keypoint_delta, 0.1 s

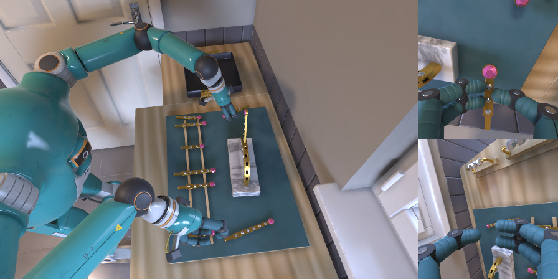R 3 641 183, 64 77 -9, -77 64 4, 18, tips 0 -18 130, 12 17 130, -12 17 130. L 71 753 664, 38 92 1, -17 6 98, 7, tips 0 13 130, 12 -10 131, -12 -11 131. Base. Camera 853, -2 81 59, 100 2 0

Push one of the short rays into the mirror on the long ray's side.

R500501500503496500496502500t500500500i500500500m500500500 L479496497539480494526487507t500492495i500506497m500506497 B500500500
